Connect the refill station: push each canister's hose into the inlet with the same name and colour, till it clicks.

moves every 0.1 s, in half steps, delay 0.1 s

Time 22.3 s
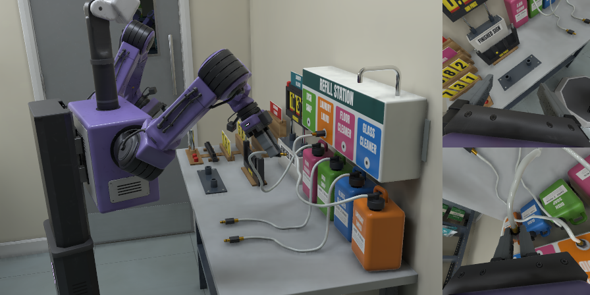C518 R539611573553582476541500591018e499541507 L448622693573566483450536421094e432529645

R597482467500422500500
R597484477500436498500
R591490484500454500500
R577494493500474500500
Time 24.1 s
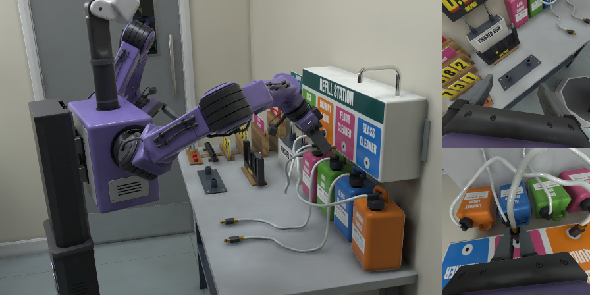C518 R572606565557581510483500599018e500554487 L448622693573566483450536421094e432529645

R528498502
R526498503
R525498505
R525498505
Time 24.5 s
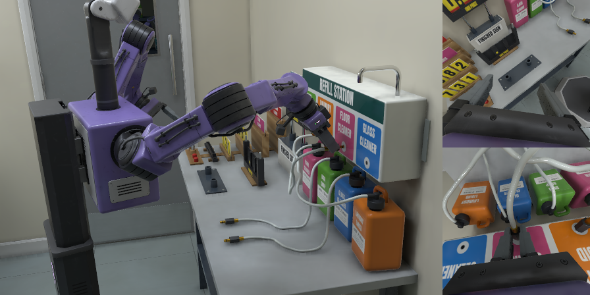C518 R577606565557581510484500599018e502555489 L448622693573566483450536421094e432529645

R527500506
R524500505
R520500504
R525500505
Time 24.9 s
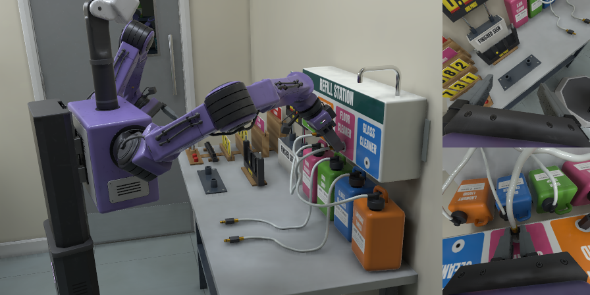C518 R580606566557582510483499599018e503555491 L448621693573566483450536422094e433529645

R529500506
R532500504
hold
hold
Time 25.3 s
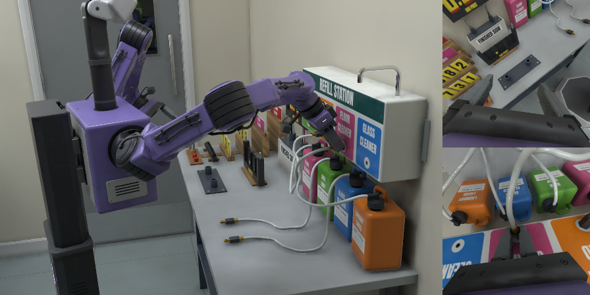C518 R580606566556583510484499599018e504555492 L447621693574566483450536422094e432529645

hold
R520500504
R510500502
R502500500
R496500501
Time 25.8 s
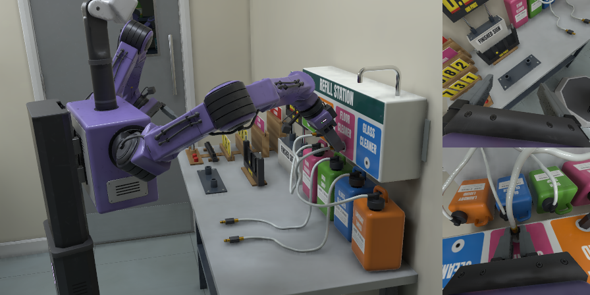C518 R580606566556582510483500599018e503555492 L448621693573566483450536422094e432529645

R496500501
hold
hold
R498500502
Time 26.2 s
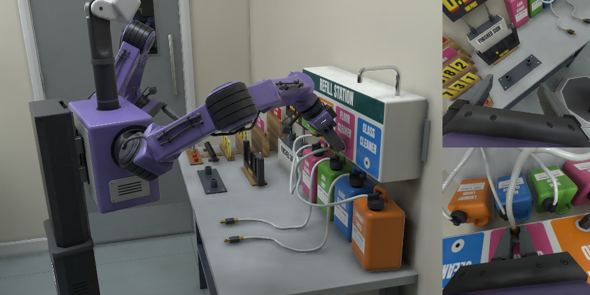C518 R580606566557582510483500599018e503554491 L449622693573566483450536421094e433529645

R500500502500500498528
R500500502
hold
hold
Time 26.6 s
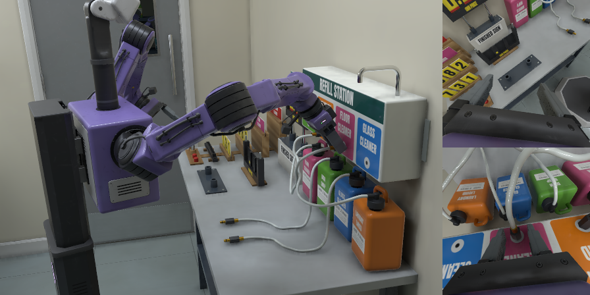C518 R580606566557581510483500599046e503555491 L448622693573566483450536421094e433529645

hold
hold
R478482498
R450464494500504500500
R415458489500524500500e471476484
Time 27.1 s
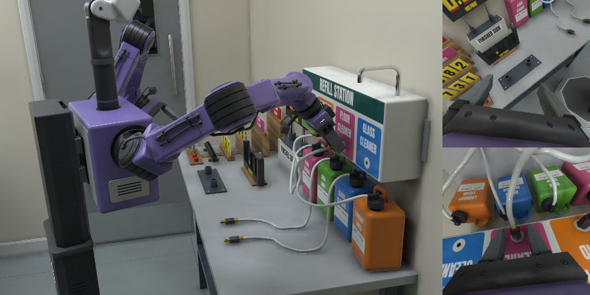C518 R579605566557581510483499599046e502554490 L449622693573566483450536421094e432529645

R391468486500548500500
R382486488498574500500
R384500488498588500500
R384516490498596500500
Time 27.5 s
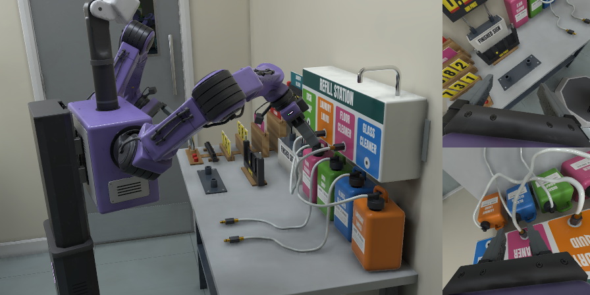C518 R560600564558581492515499599046e497548489 L448621693573566483450536421094e432529645

R380526490498596500500
R376538487498596500500
R376546487498596500500
R378556489498596500500
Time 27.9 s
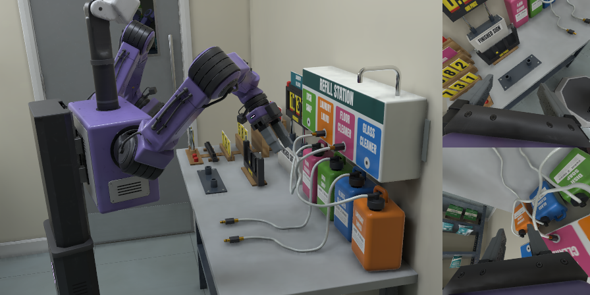C518 R538604562544581460568499574046e495538503 L448622693573566483450536421094e432529645

R379562492498596500500
R381570492498596502500
R385576493498596502500
R393582492498596502500
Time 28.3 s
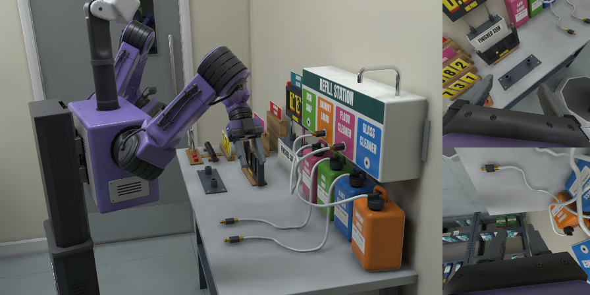C518 R517616561515580442597499523046e499540514 L448622694573566483450536421094e432529645

R401588494500596502500
R413592494500596502500
R425594497500598502500
R443594501500600502500e543612441
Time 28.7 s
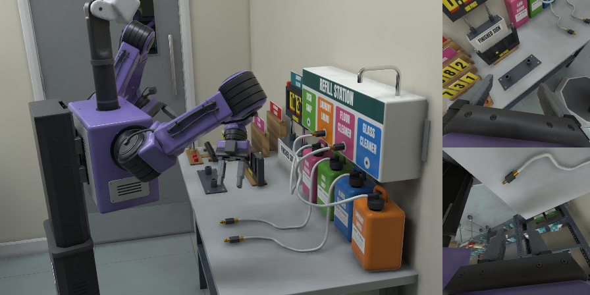C518 R499631560479580443594499465046e510553514 L448622694573566483450536421094e432529645

R458596504500600502500e529610428
R480592506500600502500e513602425
R500588508500596502500
R525578509500586502500
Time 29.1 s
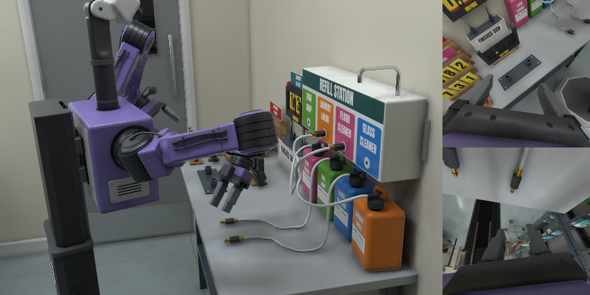C518 R493649561449579466555500417046e516573503 L448622693573566483450536421094e432529645

R541568510500570500500
R547550510500546500500
R543534509
R531518506500508500500
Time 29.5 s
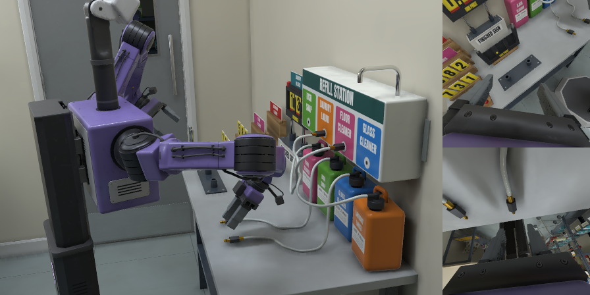C518 R500660562439578489518500402046e515583494 L448622693573566483450536421094e432529645

R519510506
hold
hold
hold
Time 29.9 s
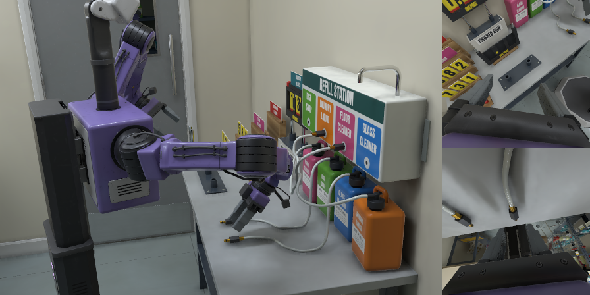C518 R503662563438578490516500401046e516584495 L448622693573566483450536421094e432529645

hold
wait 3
R498522500
R498544500500500498500
R498558500
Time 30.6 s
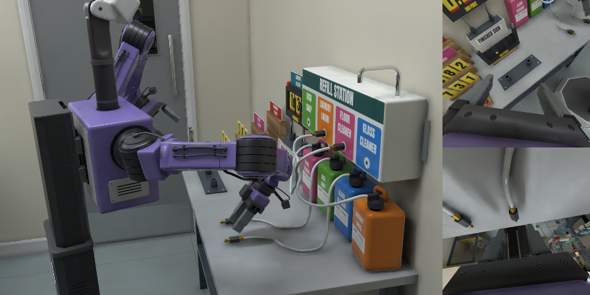C518 R503664563439578490516500401046e516585496 L448622693573566483450536421094e432529645

R500554500500500498486
R500542500
R498528500
R500514500
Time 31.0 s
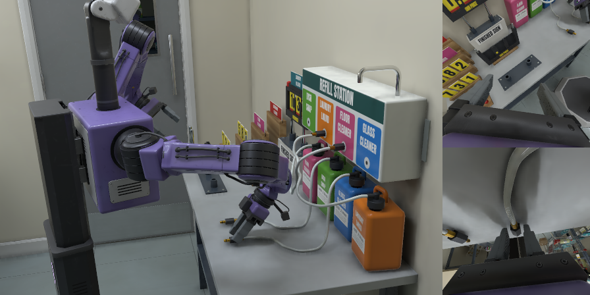C518 R503673563439579490517500401032e517589498 L448622693573566483450536421094e432529645

hold
hold
R500500500502500500468
hold
hold
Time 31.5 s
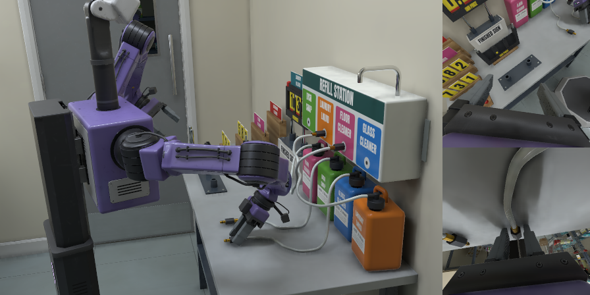C518 R503674563439579490516500401032e517589498 L448622693573566483450536421094e432529645

hold
hold
hold
hold
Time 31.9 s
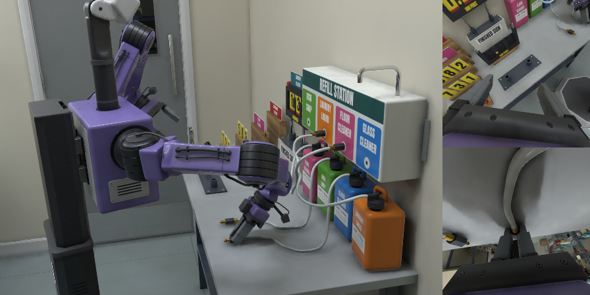C518 R503674563439579490516501401018e517589498 L448622693573566483450536421094e432529645

hold
R481480494500492500500
R464456488500482500500
R455432483502458500500
R460420477504436503500
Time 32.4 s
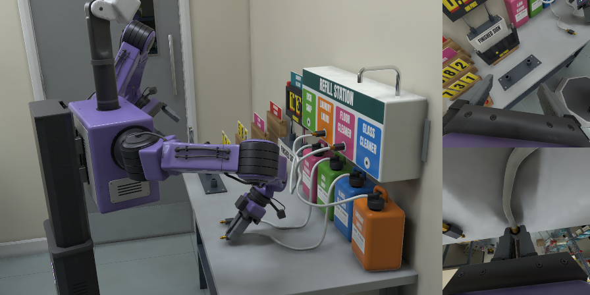C518 R499670562440579486523501403018e517588497 L449622693573566483450536421094e432529645

R477414475504420503500
R495414473503414505500
R515414468503414505500
R528414465503414507500
